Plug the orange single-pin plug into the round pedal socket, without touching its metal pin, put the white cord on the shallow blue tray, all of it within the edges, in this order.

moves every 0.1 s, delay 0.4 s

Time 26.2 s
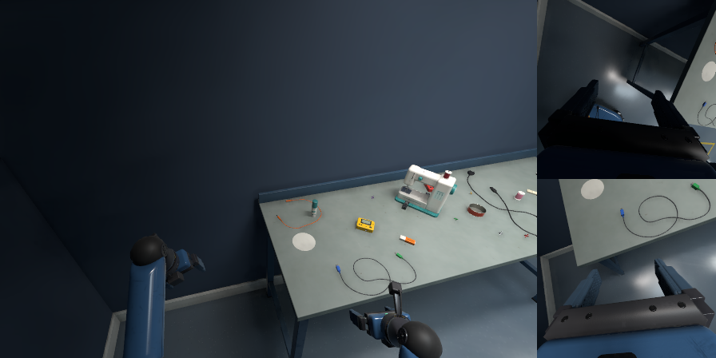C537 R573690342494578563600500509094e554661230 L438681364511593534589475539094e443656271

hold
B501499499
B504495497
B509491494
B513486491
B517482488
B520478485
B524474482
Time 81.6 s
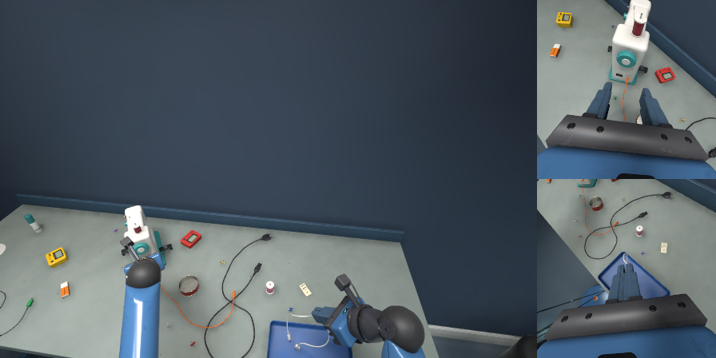C537 R531668330450573546568501573002e555661231 L402679376459564564584500554050e443659262

R534530497
R530534498499499498500
R527537498
R522539498
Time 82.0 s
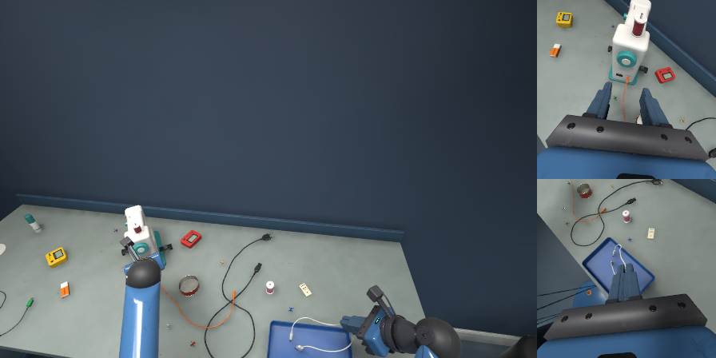C537 R552678328450574546568500573002e553661231 L402679376459564564584500554050e443659262

R516541498499501499500
R507538500499504499500
R496532502500506499500
R479522503500511499500
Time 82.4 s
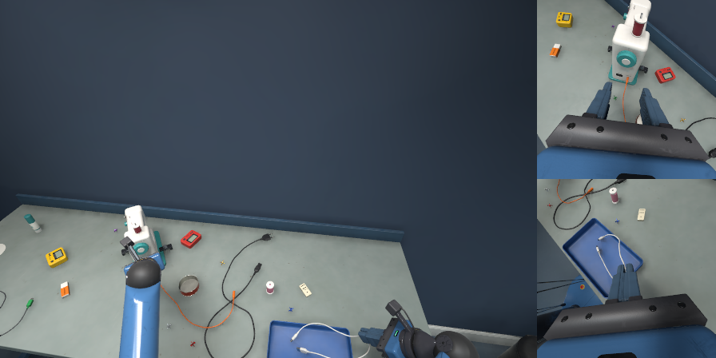C537 R566693327451575545567500574002e553661234 L402679376459564564584500554050e443659262

R465512505499516499500
R462506506500517499500
R465506506501516500500
R469509506501515501500
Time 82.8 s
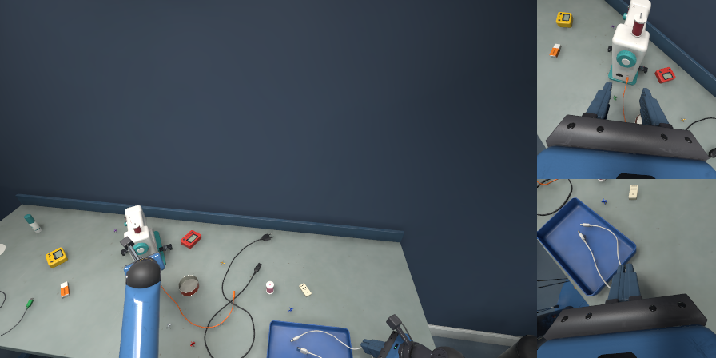C537 R569710327453575546571501571002e553661233 L402679376459564564584500554050e443659262

R472511506500514501500
R474512506500513500500
R477511505500511500500
R486506503500507501500
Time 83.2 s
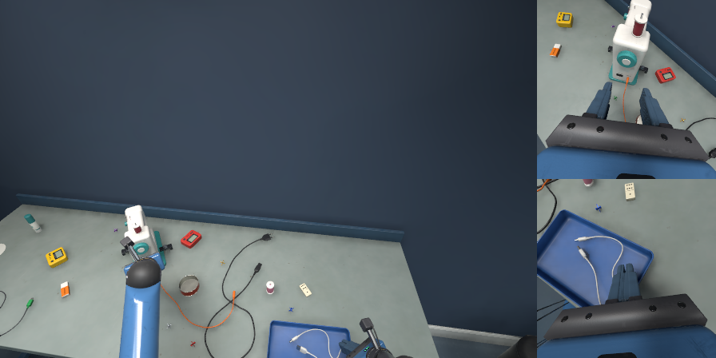C537 R554715330467576555585500552002e551660222 L402679376459564564584500554050e444659262

hold
hold
hold
hold
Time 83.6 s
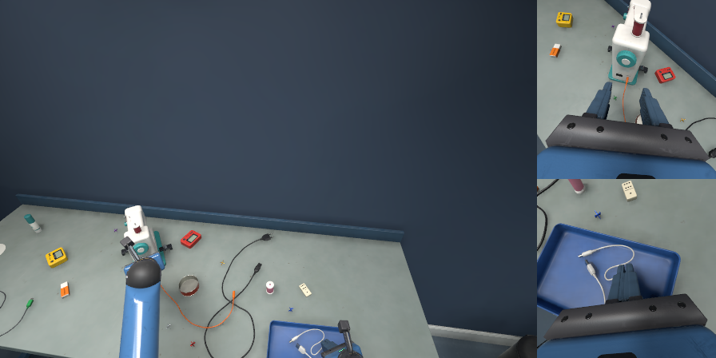C537 R543720332478577561594500534002e556659218 L402679376459564564584500554050e443659262

hold
hold
hold
hold
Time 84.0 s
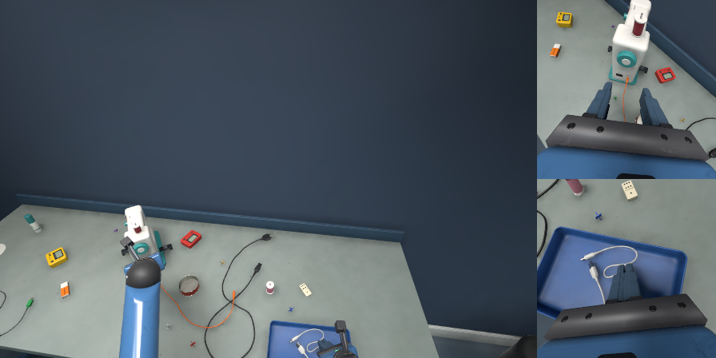C537 R542720332479576561595501532002e557659218 L402679376459564564584500554050e443659262

hold
hold
hold
hold
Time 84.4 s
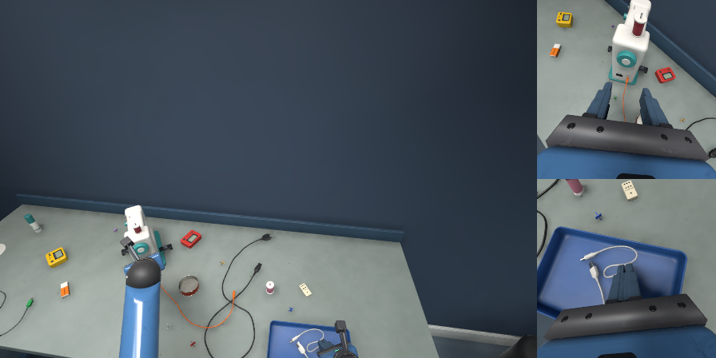C537 R542720332479576561595501532002e557659218 L402679376459564564584500554050e443659262

hold
hold
hold
hold
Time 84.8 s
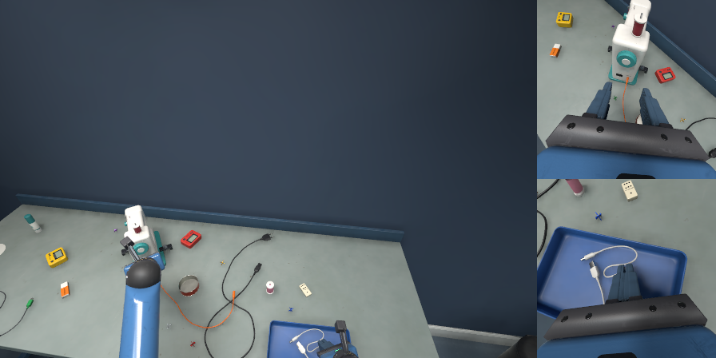C537 R542720332479576561595501532002e557659218 L402679376459564564584500554050e443659262

hold
hold
hold
hold
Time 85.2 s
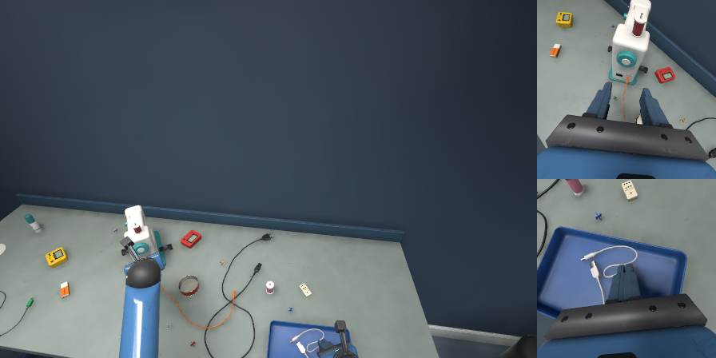C537 R542720332479576561595501532002e557659218 L402679376459564564584500554050e443659262

hold
hold
hold
hold
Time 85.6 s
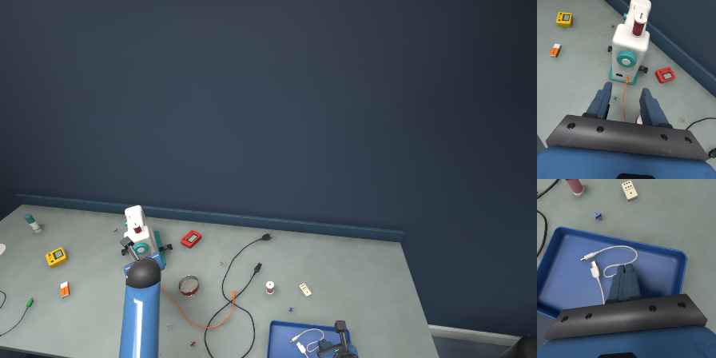C537 R542720332479576561595501532002e557659218 L402679376459564564584500554050e443659262

hold
hold
R505500503
R509500506
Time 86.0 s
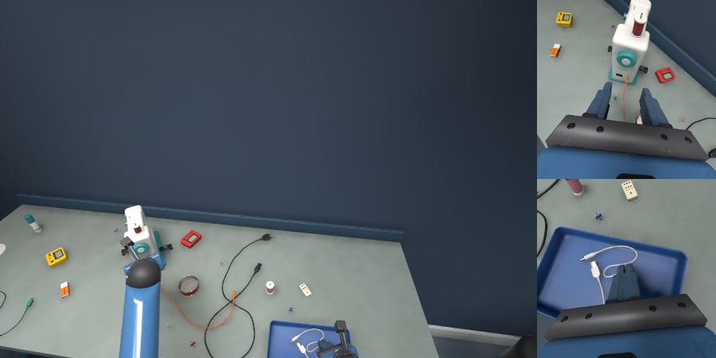C537 R542720332479576561595501532002e557659218 L402679376459564564584500554050e443659262

R511499508
R511499508500500499526
R506500505
R502500501
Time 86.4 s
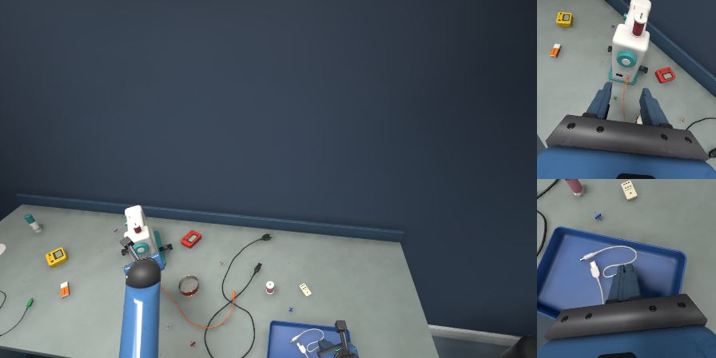C537 R542720333479576561595501532002e556659219 L402679376459564564584500554050e443659262

hold
hold
hold
hold
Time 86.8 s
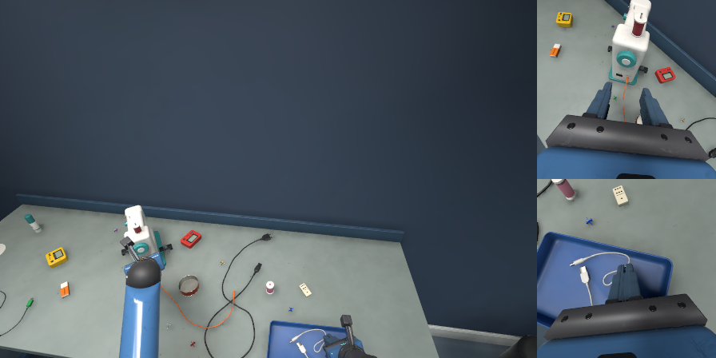C537 R546720336479576561595500532002e555660222 L402679376459564564584500554050e443659262

R503500501
R507499502
R506494499
R503487495
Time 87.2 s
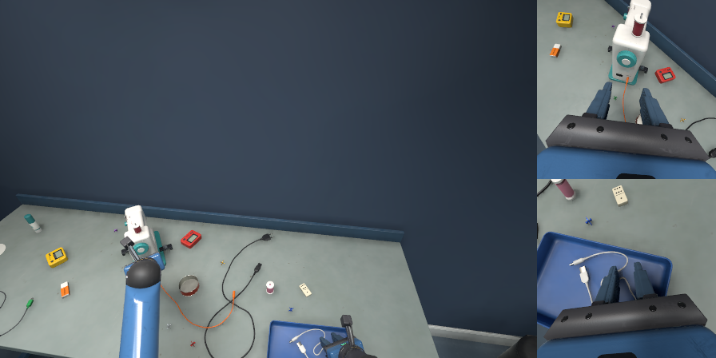C537 R547720336479576561595500532028e555660222 L402679376459564564584500554050e443659262

R503480490
R503476486500500500508
R500475479
R497476473500500500521
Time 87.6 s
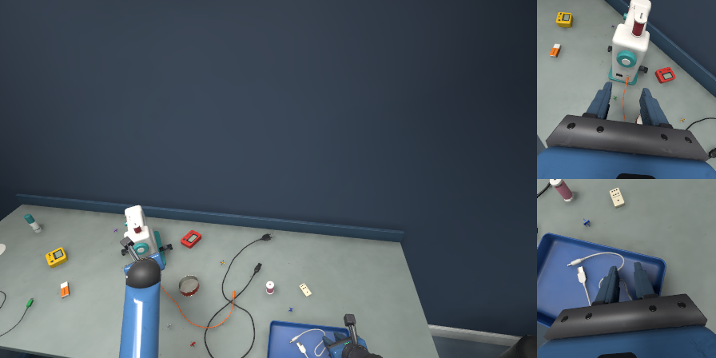C537 R549718336479576561595500532028e555660222 L402679376459564564584500554050e443659262

R495476466
R493475461500500500527
R493475459
R493475459500499500512
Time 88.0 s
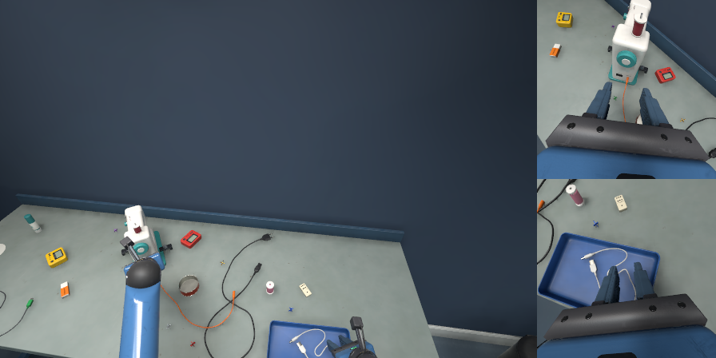C537 R549709330479576561595500532028e554658214 L402679376459564564584500554050e443659262

R492475459
R493475460500500500507
R494479466
R495484474
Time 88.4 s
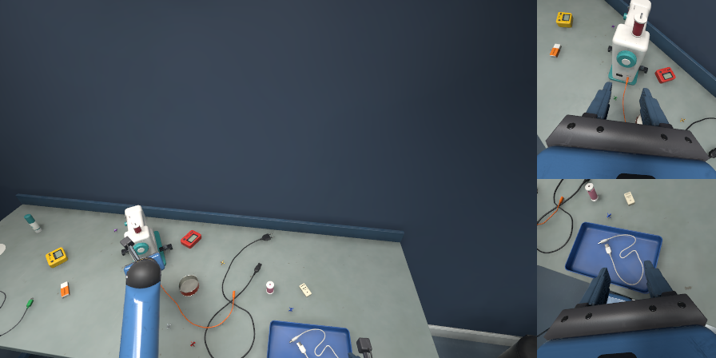C537 R547697311479576561595500532067e553652198 L402679376459564564584500554050e443659262

R497491487
R499498496
hold
hold
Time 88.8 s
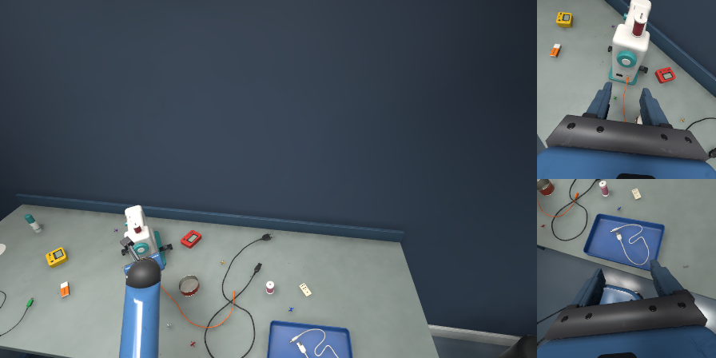C537 R544687295479577561595500532079e555641180 L402679376459564564584500554050e443659262

hold
hold
hold
hold
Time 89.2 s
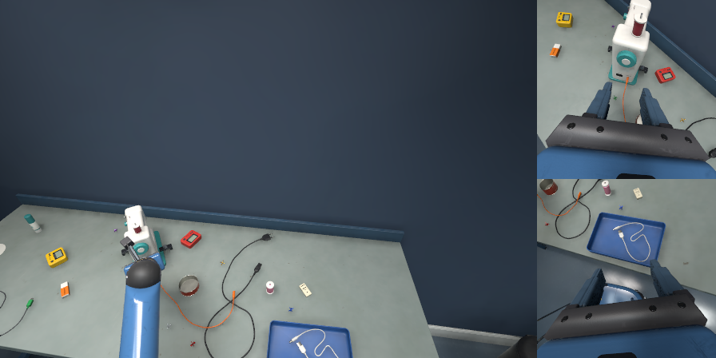C537 R543685292479577561595500533079e557638176 L402679376459564564584500554050e443659262

hold
hold
hold
hold
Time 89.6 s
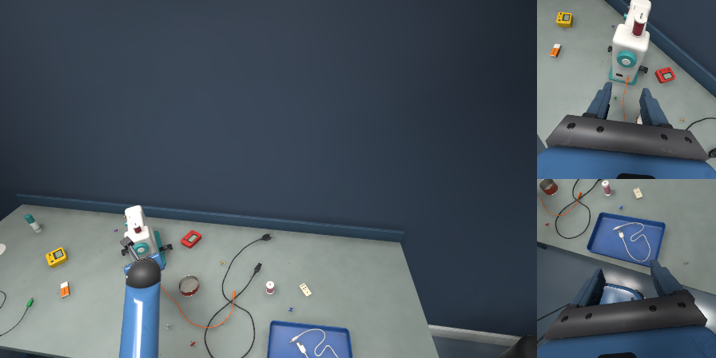C537 R543685292479577561595500533079e557638177 L402679376459564564584500554050e443659262

hold
hold
hold
hold
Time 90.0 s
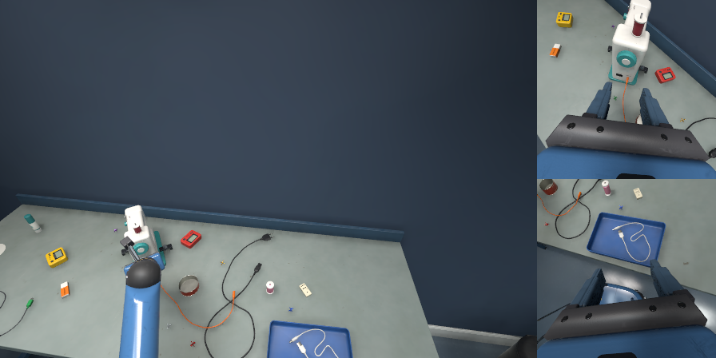C537 R543685292479577561595500533079e557638177 L402679376459564564584500554050e443659262

hold
hold
hold
hold
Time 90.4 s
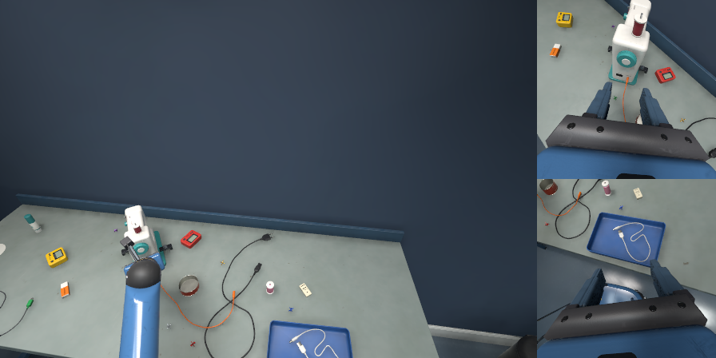C537 R543685292479577561595500533079e557638177 L402679376459564564584500554050e443659262

done
